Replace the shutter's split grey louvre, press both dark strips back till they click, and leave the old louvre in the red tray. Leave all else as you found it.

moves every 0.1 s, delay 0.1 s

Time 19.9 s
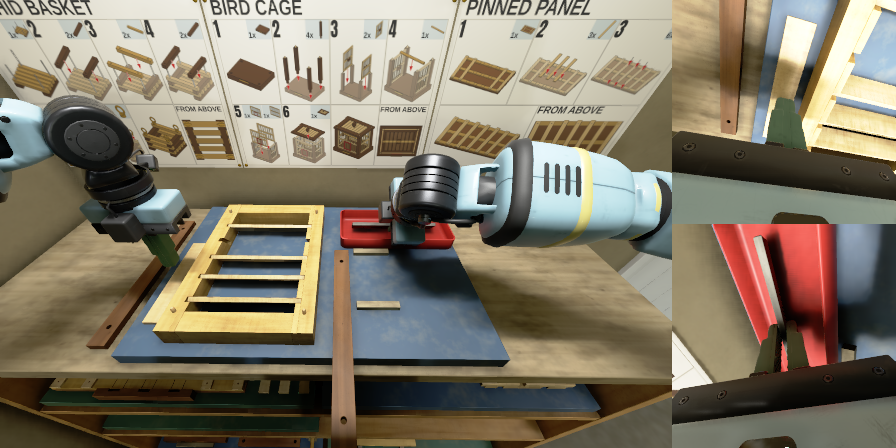C539 R529583352500580561498561420008e599534288 L429577320500600500600500499000e379509263 E499540

L499522500e499511505
L500519500
L500512500500500501500
R500499499 L500505500
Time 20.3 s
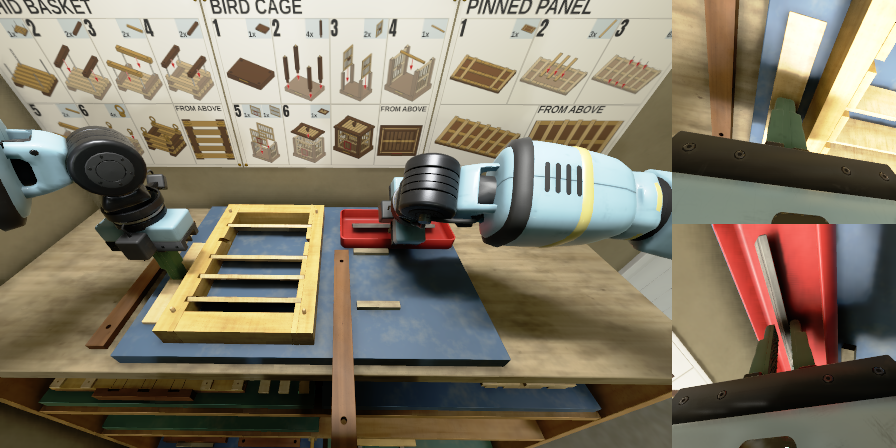C539 R529583352500580561498561420016e599534288 L428586320500600499600500499000e378513265 E499540

R500496497 L497504500
R500491493 L494504500
R499486489 L491504500
R498482487500498499500e503486497 L491503499
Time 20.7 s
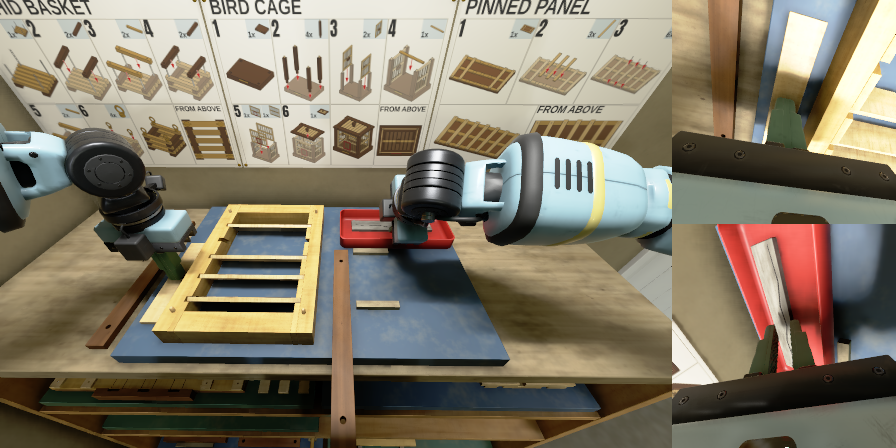C539 R529580350500580561498561421016e600533288 L427586320499600500600501499000e378513265 E499540

R495482485498491497500 L493501499
R490483484495482495512 L497497502
R487487486494476494500 L499488512500500500500
R486493489493473494500 L500480522500500500540
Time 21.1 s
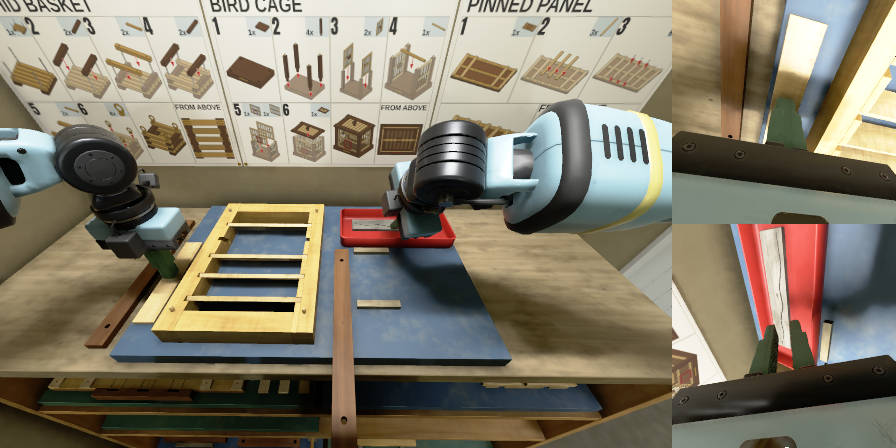C539 R526572343493582557517557420023e602527286 L425585321499600499600501499000e377513263 E499540

R486495490492472494500 L500483528500500500540
R485495490492472493500 L500491527500500500540
R485495490493472493500 L499497516500500500527
R486495490493471493500
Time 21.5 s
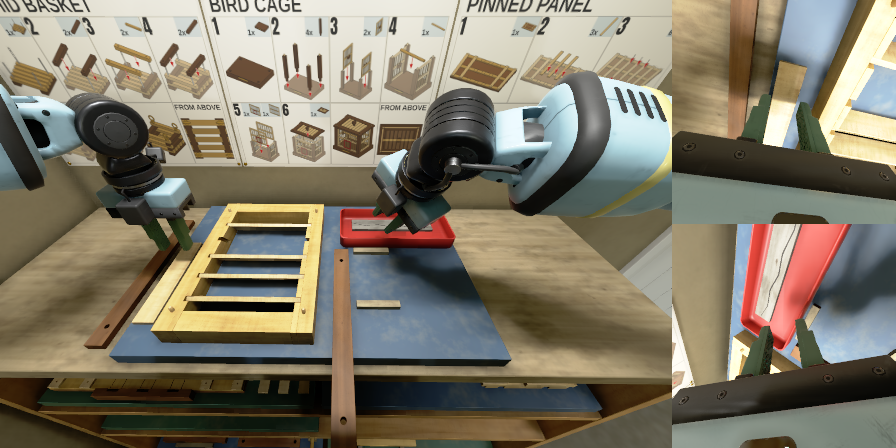C539 R519569338480589541555545429028e601525286 L425579332499600499600501499039e383511268 E499540

R487494489493471493500 L500500501
R487495489493472493500
R487495489493472493500 L500500500
R488495489493472493500e481494507
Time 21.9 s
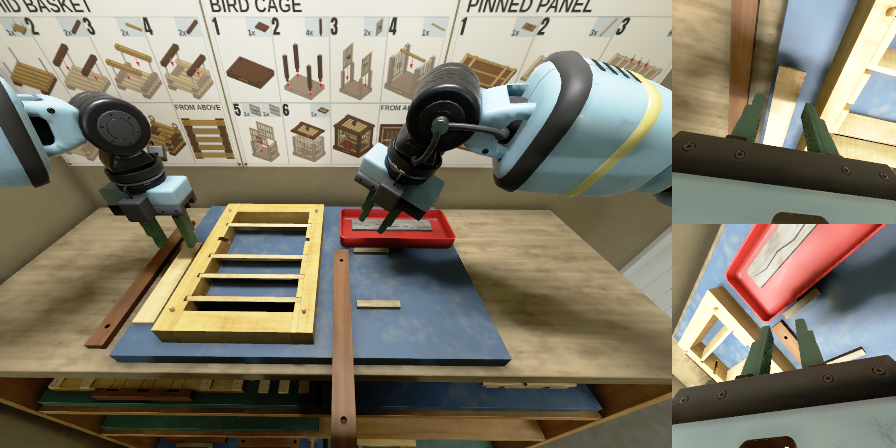C539 R513566333476595522584532457028e597525288 L425579332499600499600501499045e383511269 E499540

R489494490493473494500
R490494491494475494500
R492497492495481495500
R494497494496486496500
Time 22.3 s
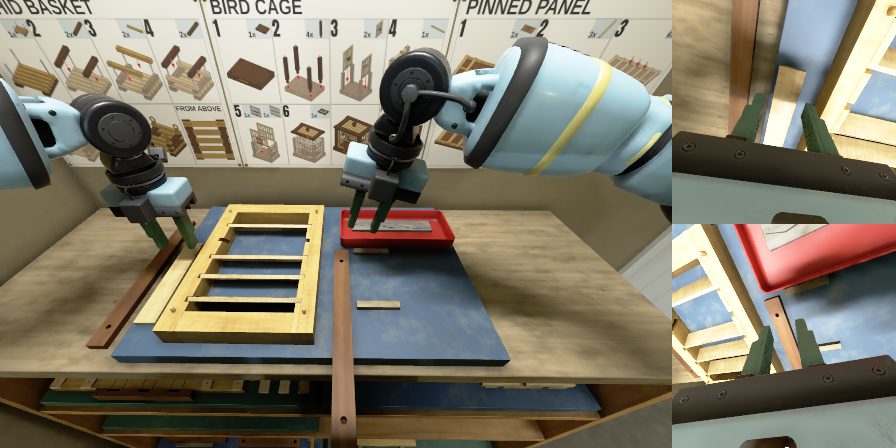C539 R509564329480598504597521491028e588524291 L425579332499600499600501499045e383512269 E499540

hold
R500500500500498500500
R501500500
R500500500500500500500
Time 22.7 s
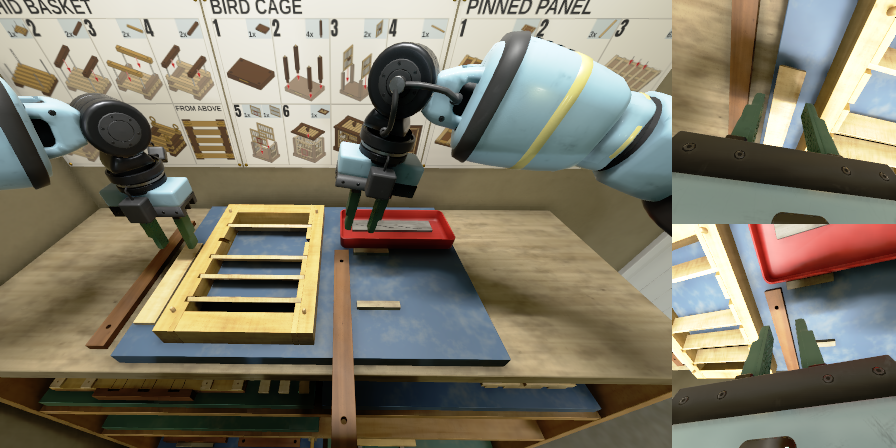C539 R508564328482598499598518499028e585524292 L425579332499600499600501499045e383512269 E499540

L500502500
L500510500
L500518500
L499519500
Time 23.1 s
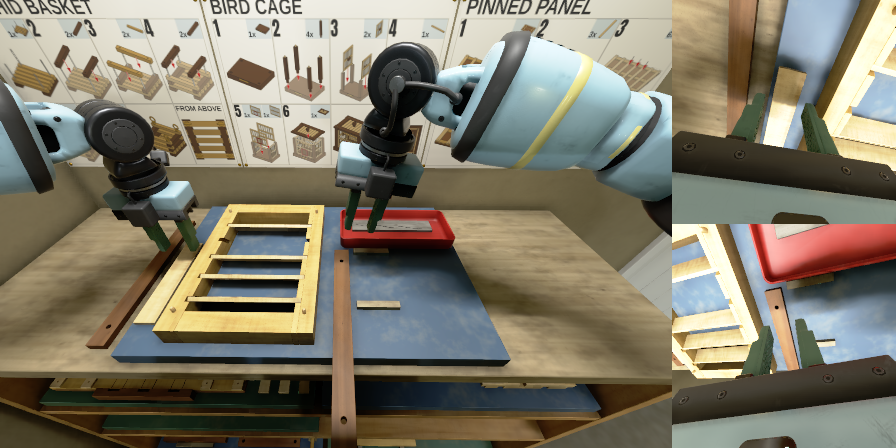C539 R508564328482598499598518499028e585524292 L425582332499600499600501499045e383512270 E499540

L499516500500501500500
L500510500
L500504500500500500460
L500500500500500500460
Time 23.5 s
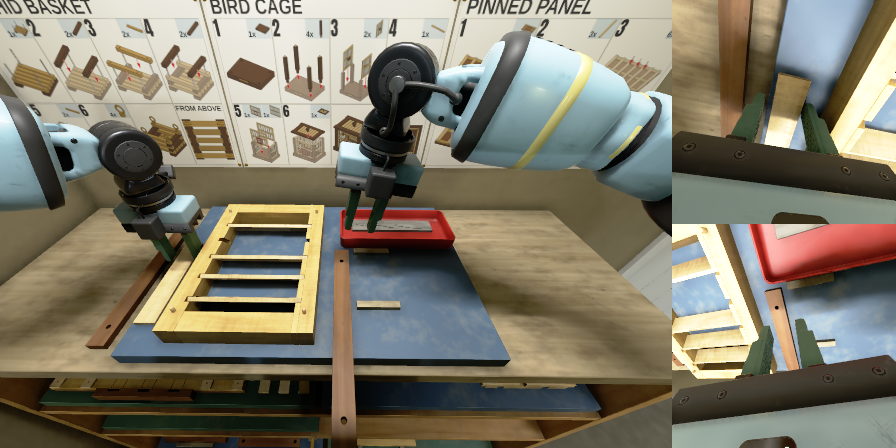C539 R508564328482598499598518499028e585524292 L425588332499600499600501498045e383515271 E499540

L500500500500500500460
L500500500500500500490
L500499500500500500490
L500493500500500500490
R498499500500500501500 L502485500500500498500
